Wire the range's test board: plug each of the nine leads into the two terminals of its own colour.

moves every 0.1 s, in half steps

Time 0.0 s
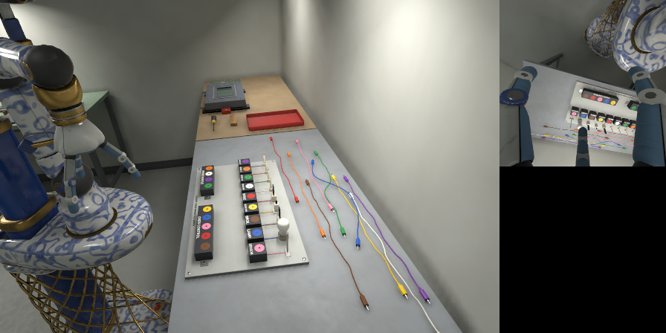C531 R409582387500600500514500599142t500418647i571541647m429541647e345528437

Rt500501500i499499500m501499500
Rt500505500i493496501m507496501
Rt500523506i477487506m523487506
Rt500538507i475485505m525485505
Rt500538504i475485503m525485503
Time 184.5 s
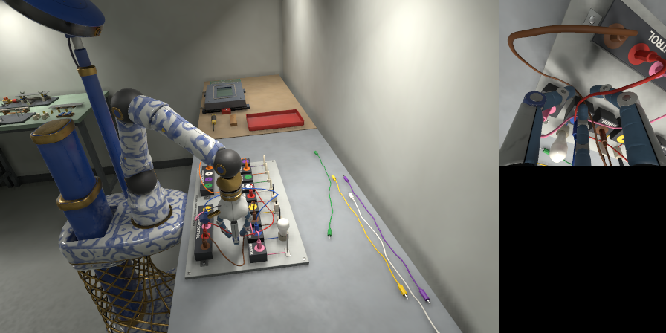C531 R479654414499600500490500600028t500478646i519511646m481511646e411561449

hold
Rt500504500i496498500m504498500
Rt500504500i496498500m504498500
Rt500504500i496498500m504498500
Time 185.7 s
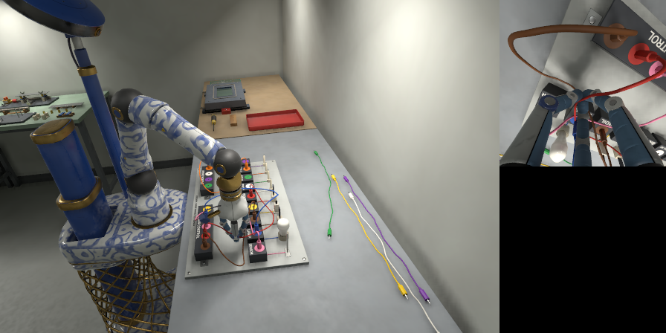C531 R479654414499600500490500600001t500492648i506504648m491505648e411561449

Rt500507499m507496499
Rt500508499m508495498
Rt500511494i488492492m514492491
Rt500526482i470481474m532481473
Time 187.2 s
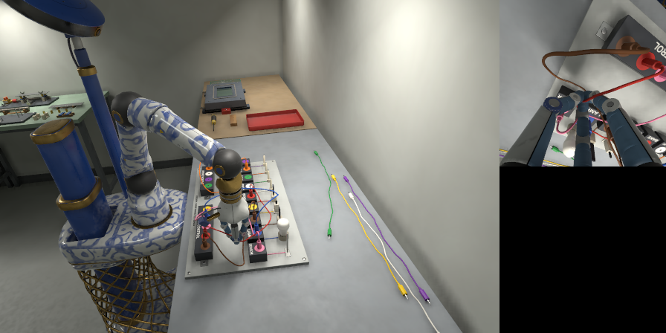C531 R480650407499600500490500600000t500496647i503504648m494504648e412562446

hold
hold
R518488494
R532478488
R528482490
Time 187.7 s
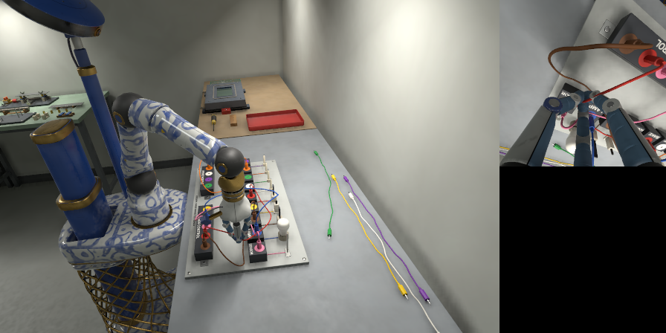C531 R482648406499600500490500600000t500497647i504505648m494504648e414563444

R518492492
Rt500537468
hold
Ri457471448m544472447
R508496496t500526479i466476464m535478464
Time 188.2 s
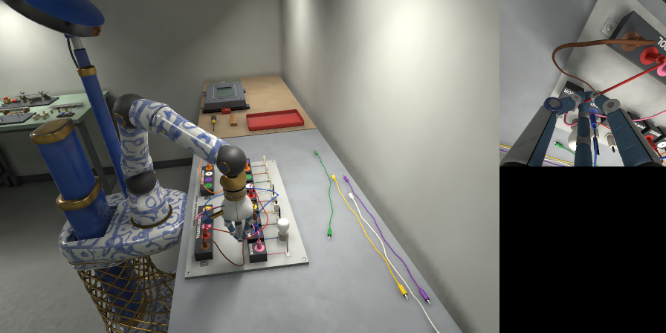C531 R482648406499600500491500600000t500497647i504506648m494506648e414563444

R506496498t500503494i490490488m511491488
R506496500t500485500i511502498m491503498
R504498500t500481502i514504499m487504499
Rt500483502i514505500m486506500
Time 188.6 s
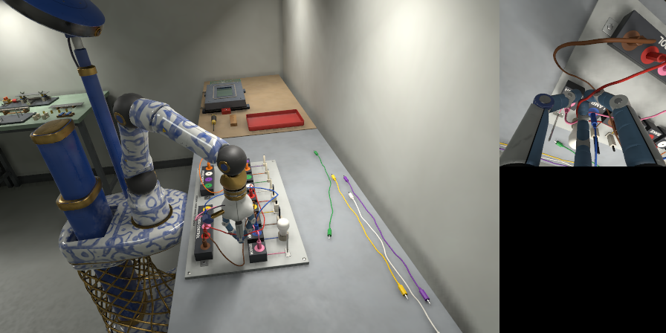C531 R483647406500600500490500600005t500489645i508506645m492506645e414563445

R498498502t500494501m488505501
R500496502i503501501
R500490502t500502500i499500501m496502501
R500480500
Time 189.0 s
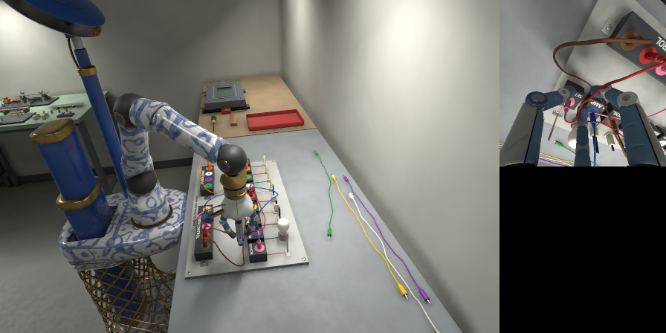C531 R483646406499600500490500600029t500479647i519510647m479512646e414563445

R500474500m501500500
R500482500m504498500
R500492500
Rm503498500
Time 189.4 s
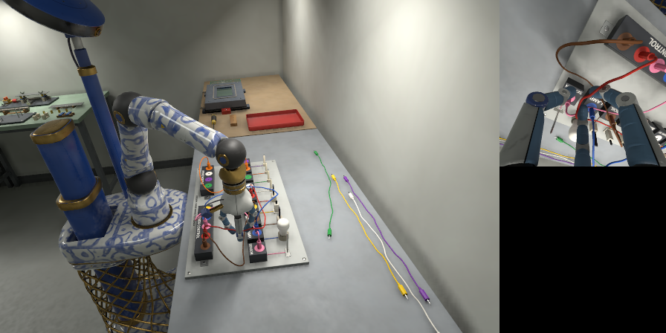C531 R483643406499600500490500600026t500480647i517510647m481511647e413562446

hold
hold
hold
R500504504t500498500i502501500m498501500
R500506508t500494500i505503500m495503500
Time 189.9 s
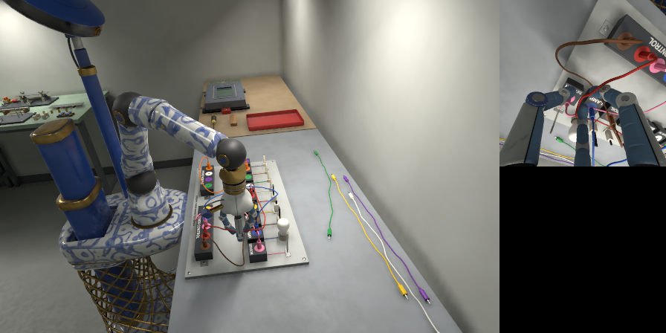C531 R483643407499600500490500600027t500479647i518511647m481510647e413562446

R498504514
R494500518m497502500
R494494520
R496486518
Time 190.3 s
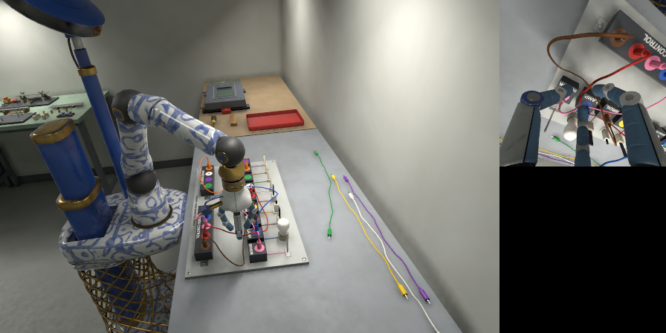C531 R482643410499600500490500600036t500474647i522513647m478513647e412561448

R496476514
R498470510
R500478506
hold
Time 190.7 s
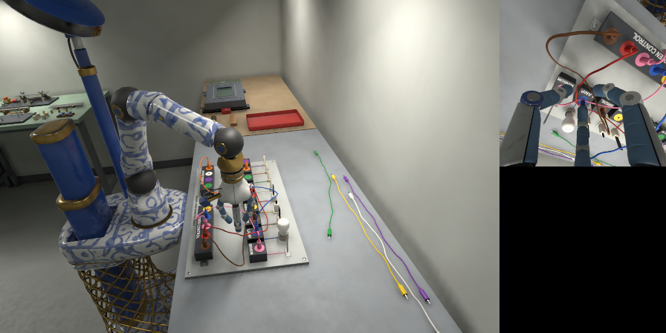C531 R481638412499600500490500599036t500474647i522513647m477513647e411560450

hold
hold
R520506498500526500500
R540514498500554498500
R550528500500570500500
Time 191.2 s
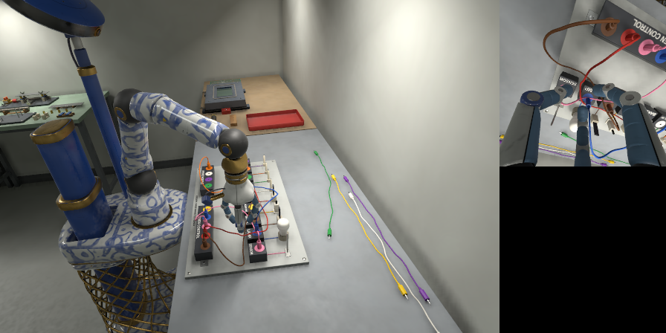C531 R485640412500600500508500600036t500474647i522513647m477513647e414561449

R542538502500572500500
R528546500500548500500
R510544500500520498500
R494528500
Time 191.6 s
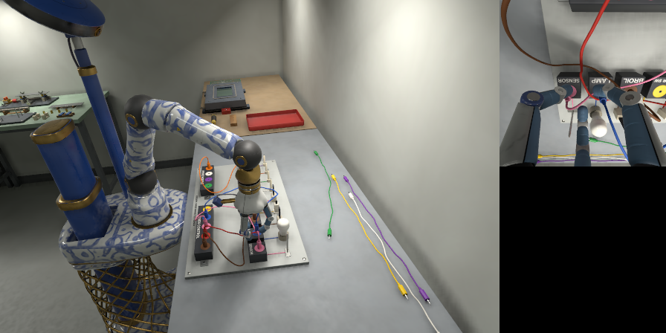C531 R492648412499600501542500591036t500474647i522513647m477513647e420565446

R486510500
R482500498
R484496498
R486496498
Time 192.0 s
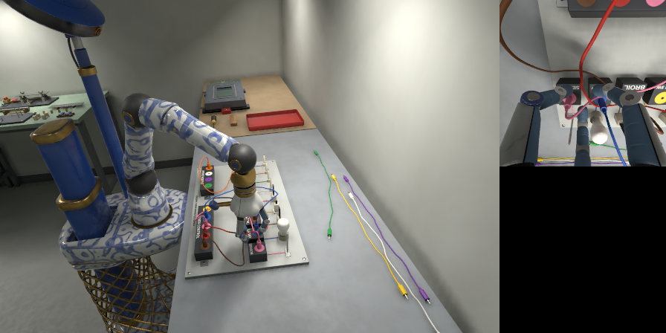C531 R488650412500600500542500591036t500474647i522513647m477513647e418564447

R490496500
hold
hold
R500500500
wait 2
R496500498
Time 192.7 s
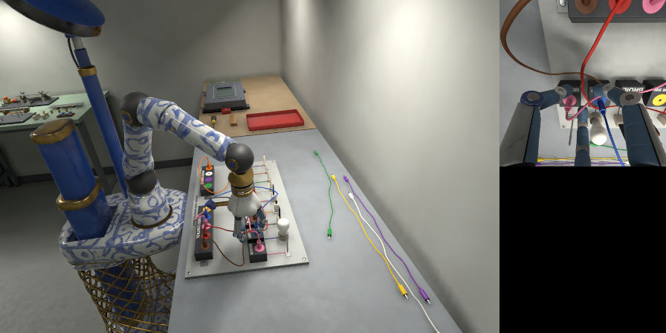C531 R487649412500600500542500591036t500474647i522513647m477513647e417563447

R492500498
R490498498
R492498498
hold
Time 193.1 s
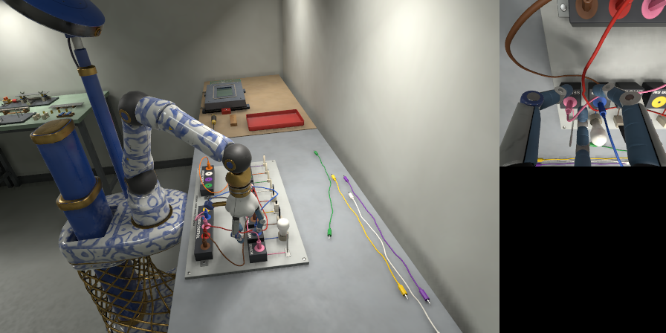C531 R486649412500600500542500591036t500474647i522513647m477513647e416563448

hold
Rm501500500
hold
R502496502t500504500i497498500m503499500
R512484506500506500500t500506500i495497500m505497500
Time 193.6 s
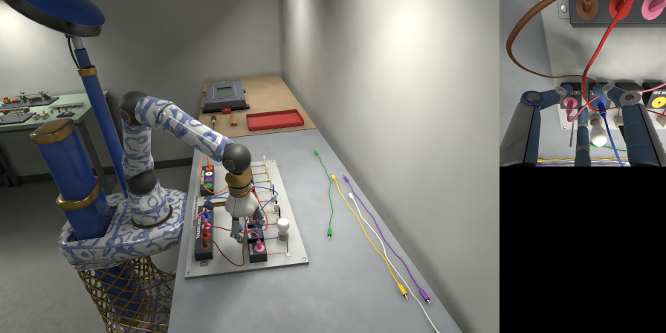C531 R486649411500600500542500591035t500475647i522513647m477513647e416563448

R526472514500516500500
R534474530500538500500t500505498i494497497m506497497
R536484546500554500500t500514494i483490491m517490491
R528504544498542500500t500499500i500500501m501500500
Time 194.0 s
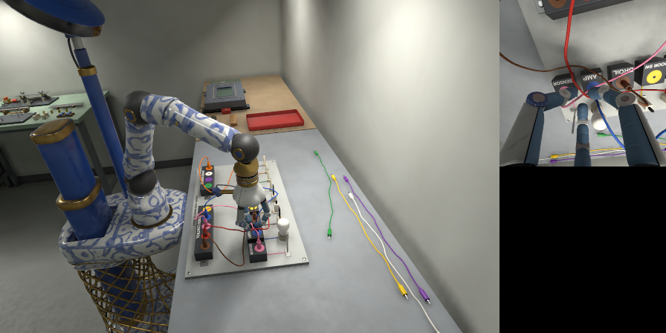C531 R492644417500600500563500578015t500484645i513507644m486508644e419563450

R518522530500520500500t500496502i505503503
R510520514t500493503
R504508506
R500500502500500500500
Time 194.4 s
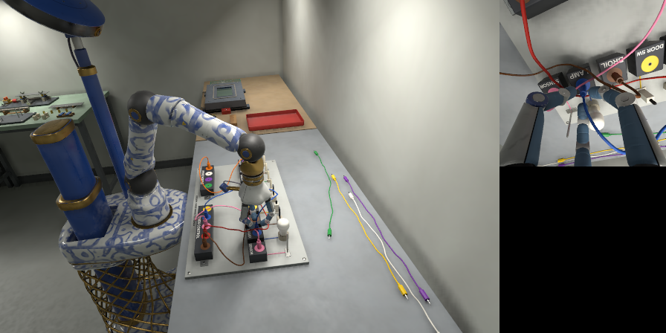C531 R494647421500600500570500572023t500480646i516510646m484510646e421563450

hold
hold
R500500498t500503500i498499500m501499500
R500502498t500505500i496497500m503498500
Rt500505500
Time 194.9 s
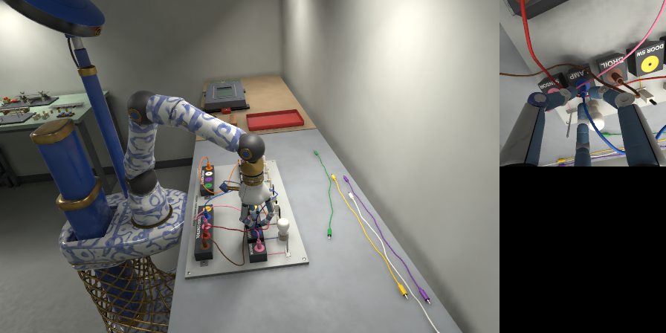C531 R494647421499600500570500572020t500483647i516509647m484509646e421563450

R500502500t500505500i496497500m504498500
Rt500505500i495498500m504498500
R500504500t500505500i495498500m504498500
R500510500t500505500i495497500m504498500
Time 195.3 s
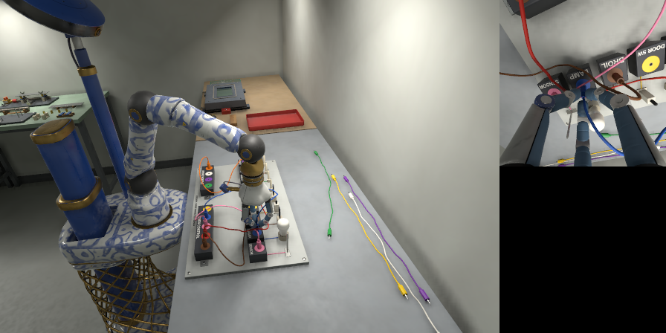C531 R494648421499600500570500572009t500489647i510506647m488507646e421564450

R498516500t500505500i495497500m504498500
R498522500t500500499i500499500m504498500
R500526500t500506497i493495495m507496496
R500524500t500507497i492494495m508495496
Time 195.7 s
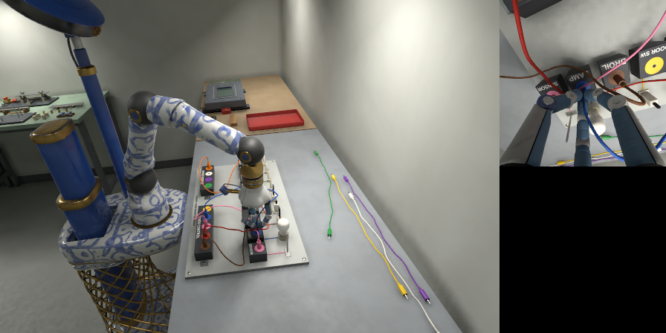C531 R494650422500600500570500572004t500491646i509505647m491505647e422564450

R500516500m507496496
hold
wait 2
R502508500t500505498i493496497m505497497
R502502500t500498499i500499499m500500499
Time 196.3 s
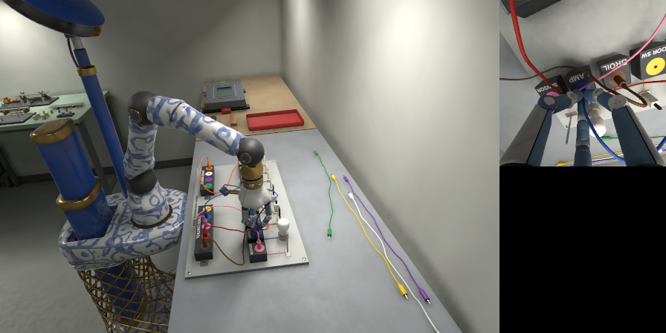C531 R494651422500600500570500572003t500492647i508505646m491506646e422564450

R502500500t500491500i507504500m494503500
R502496500t500489500i509505500m491505501
R502476500t500489500i509506500
R506450502498498500500t500495500i505503500
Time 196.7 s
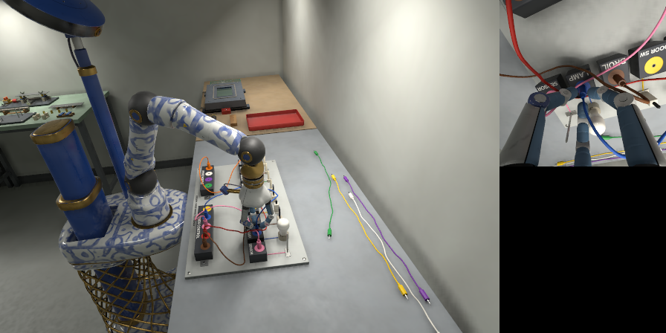C531 R495649422499600500570500572022t500481646i516509646m484510647e422564450

R520420510488490504500
R540400518478482508500
R572406534466472512500
R598426548458464514500
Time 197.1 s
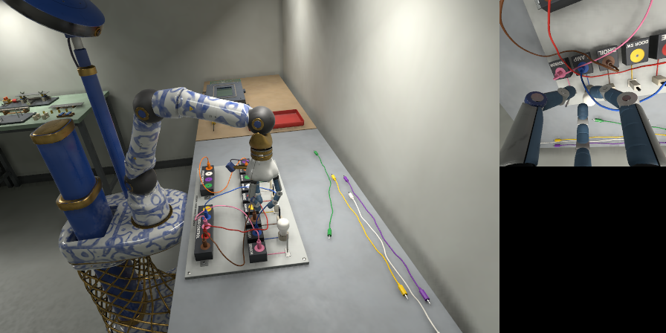C531 R502630425496599486560514579026t500479647i518511646m482511647e426564454

R620458560452458516500
R628486564448454516500
R630518562444452516500
R626542556442452516500
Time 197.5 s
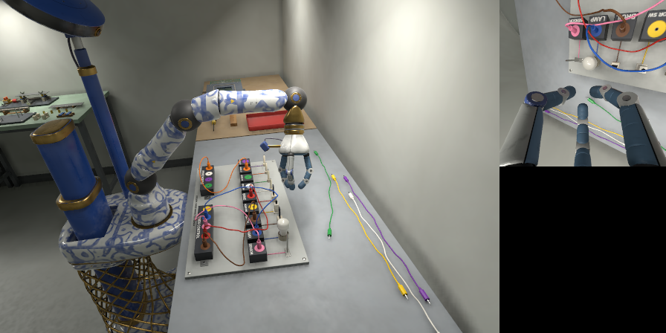C531 R527626436495587451531548582026t500479647i518511646m482511647e449578465

R614572542444454516500
R598598528448456516500
R572612510456460514500e542566534
R548612496464468510500e526548516
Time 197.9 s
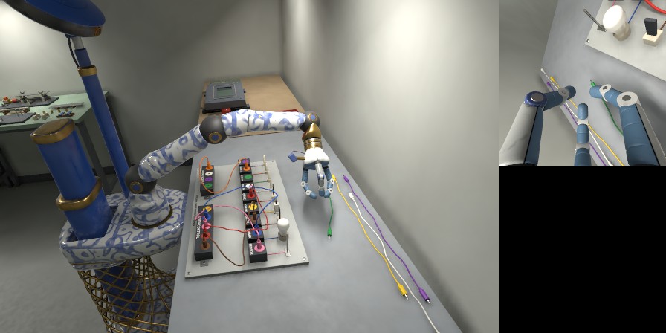C531 R547643441504564423501577564026t500479647i518511646m482511647e464596477

R526594488476478506500
R512570490488486502500
R502538492
R500514496498498500500
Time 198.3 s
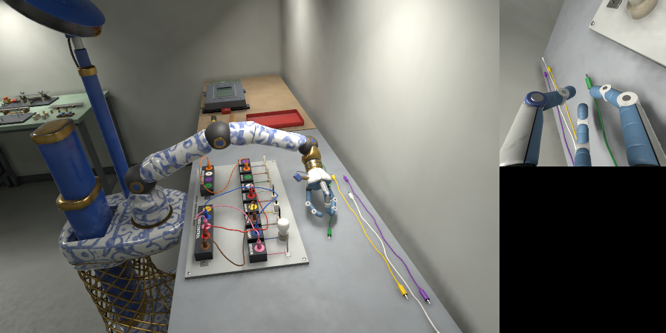C531 R551658439511555417492584554026t500479646i518511646m482511647e466601477

hold
hold
R502500480
R504504462
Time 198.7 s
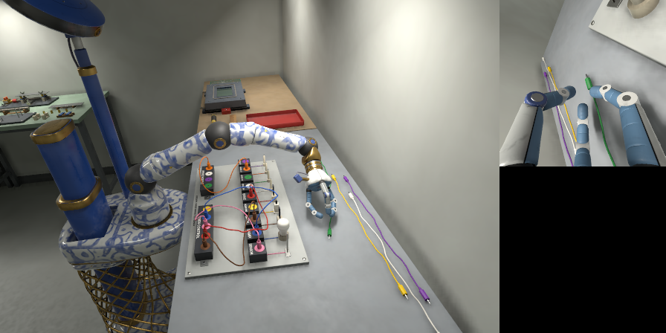C531 R551658438511554417492584554026t500479646i518511646m482511647e466602477

R506510454502502500500
R504514460
R504524472500502500500
R502530486
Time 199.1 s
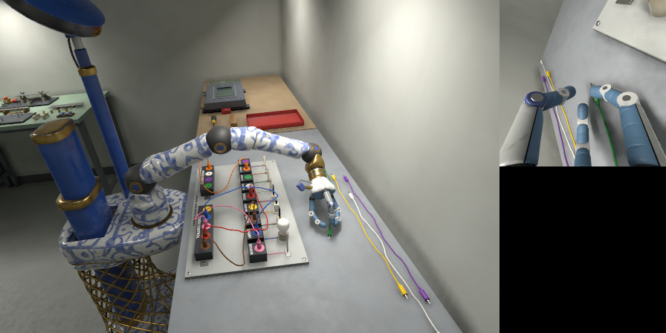C531 R552660430510555417493584554026t500479646i518511646m482511647e468604473

R500532494
R498528498
R500522500
R500516502
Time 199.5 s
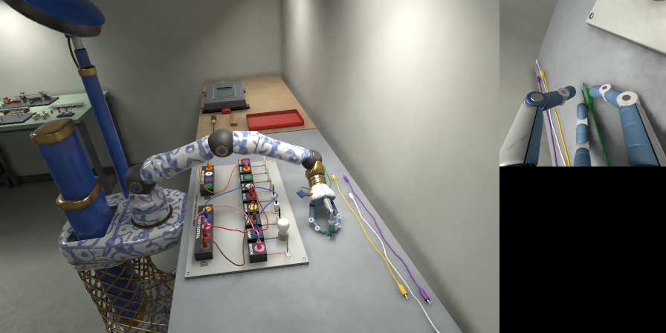C531 R552666429510555417493584554025t500479646i518510646m482509647e469607473

R500512500i499502501
hold
Ri499505502m500506501
hold
Rt500498500i489498501m511498501
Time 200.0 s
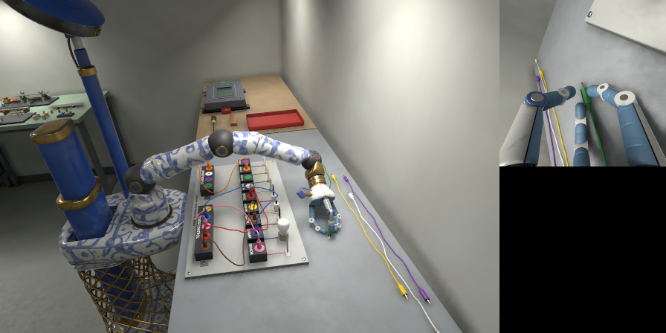C531 R552667429510555417493584554023t500479647i517506646m482506646e469607473

Ri477492487m519493492
Rm517494492
R500504498i484498489m513500494
Ri486501493m513503495
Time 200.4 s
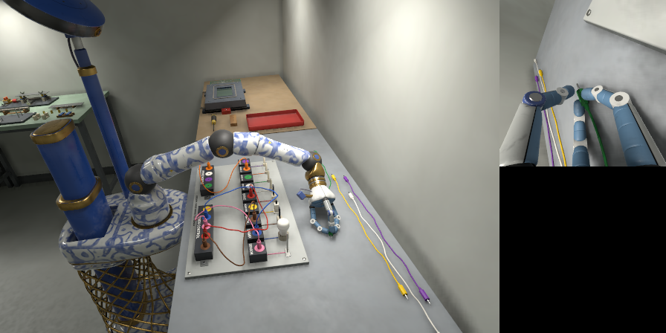C531 R552668429510555417493584554015t500477647i510500643m487501645e469607473

Ri487501494
hold
hold
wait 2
Ri480495490m520496489
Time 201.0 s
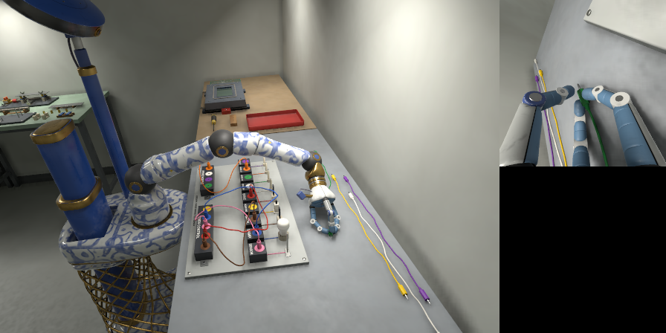C531 R552668429510555417493584554015t500477646i511501643m487501645e469607473

Ri480496490m522495488
hold
Rm521497489
hold
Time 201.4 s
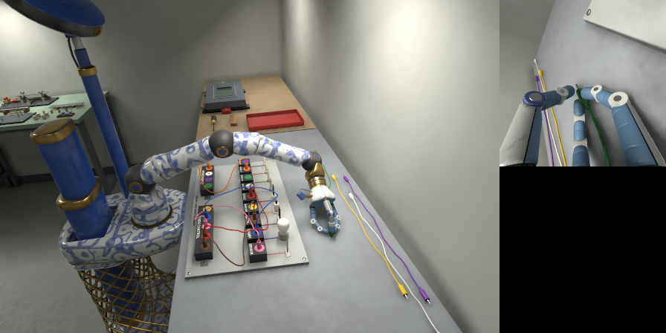C531 R552668429510555417493584554015t500477646i511499644m488500644e469607473

hold
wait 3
R492478504
R484452510502500500500
R468422518510498502500
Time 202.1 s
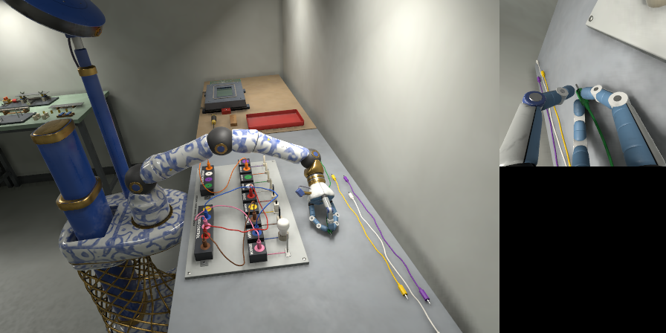C531 R551664430510555417493584555015t500477646i511499644m488500644e467603473

R456404524520494506500
R440390530530492508500
R428390538536490510500e414394466
R416398544542488512500
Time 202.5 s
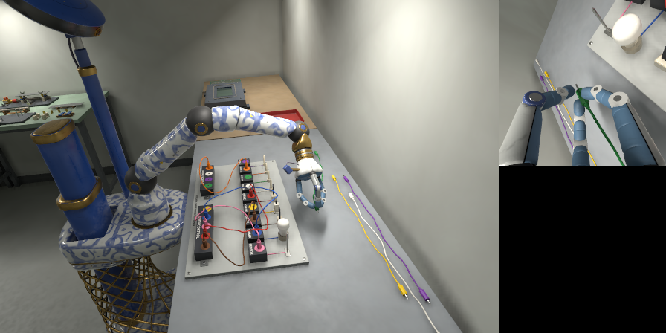C531 R541646435512567427487574566015t500477646i511499644m488500644e453581469

R406410548548486514500
R398424554550486516500
R392438558552484516500
R386454562556484516500
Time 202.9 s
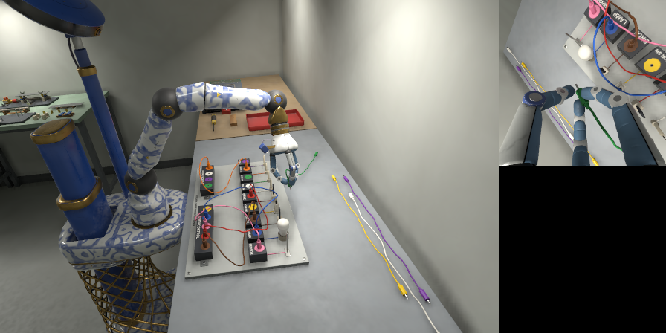C531 R519628448511590458471543586015t500477646i511499644m488500644e431565464

R382468562558484518500
R384482562556484518500
R384494564556484518500
R382502566556484518500
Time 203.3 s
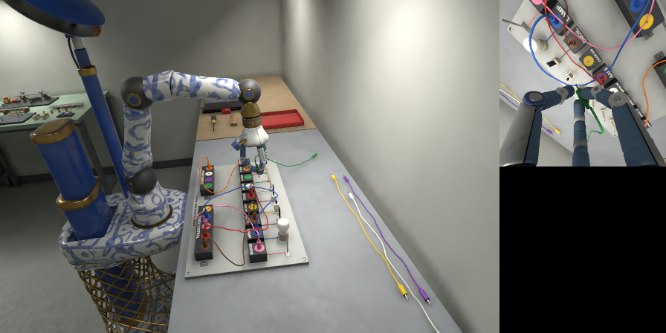C531 R497624460504600492459509591015t500477646i511499644m488500644e411557467

R382508564556484516500
R382516564554484516500
R384524564552484516500
R388538564548486514500
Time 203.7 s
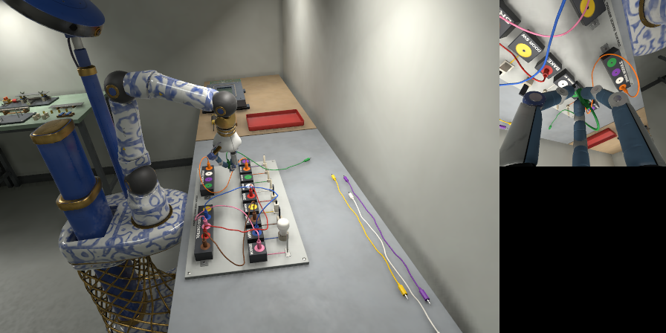C531 R469627477491594533448467579015t500477646i511499644m488500644e397554475

R394552558544488512500
R412566548536488512500
R436576536528490510500
R462570522518494506500
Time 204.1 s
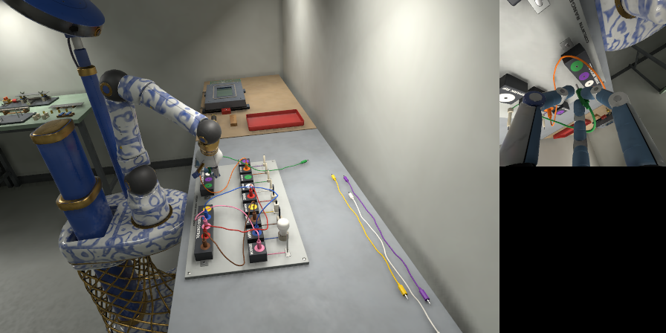C531 R451640488480582555446445563015t500477646i511499644m488500644e393554478

R480554510
R492530502
hold
hold
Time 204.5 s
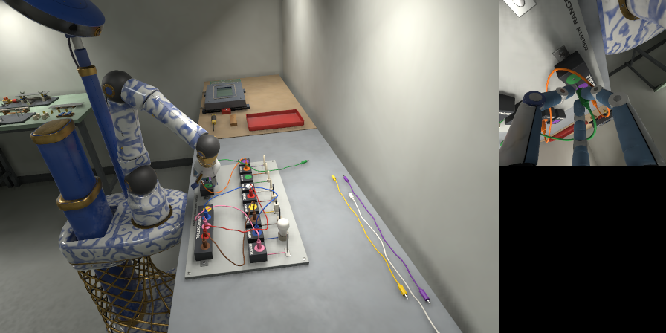C531 R448647489479579557446442561015t500477646i511499644m488500644e396554475

hold
hold
R500506502500502502500
R500512502502504504500
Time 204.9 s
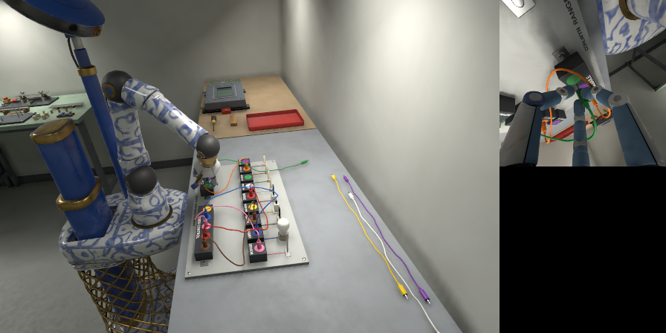C531 R448648489479579557446442561015t500477646i511499644m488500644e396554475

R500512500
R500510500
R500510500
R500512500
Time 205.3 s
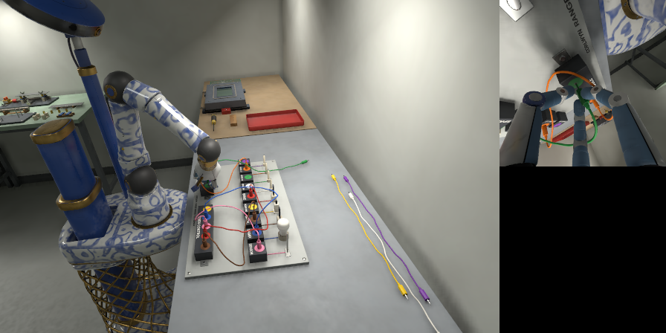C531 R448651489479579558448441561015t500477646i511499644m488500644e398554473

R500512500
R500510500
R500508500
R500508500
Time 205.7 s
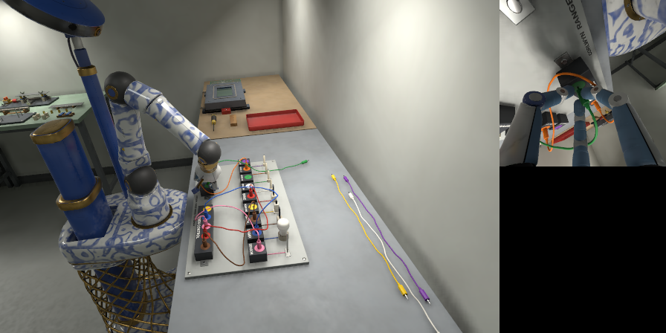C531 R448652489479579558448441561015t500477646i511500644m488501644e399554472

R500506500
hold
hold
Rt500504501i510506499m490506499
Rt500507502
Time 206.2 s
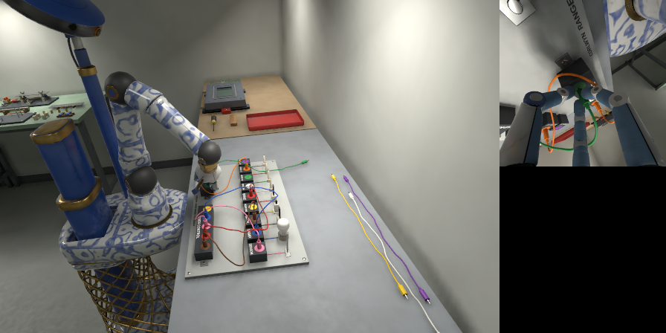C531 R448653489479579558448441562014t500479646i512500643m487501644e399554472

Rt500509501i510506498m490506498
Rt500505500i509505500m493504500
Rt500498499i502502502m499501502
Rt500492498i499500502m502500502
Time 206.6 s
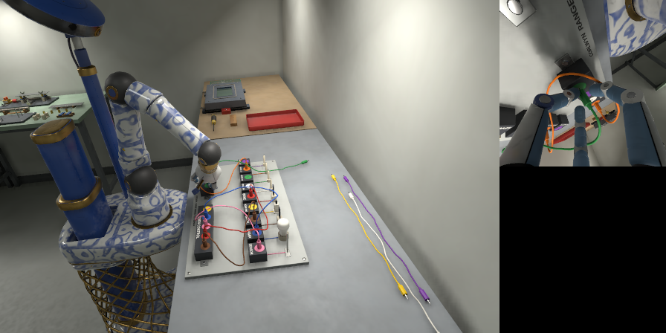C531 R448653489479579558448441562025t500486647i523507643m477507643e399554472

Rt500490498
Rt500496499i496501501m504500501
Rt500500501i497502501m503501501
Rt500503503i498501502
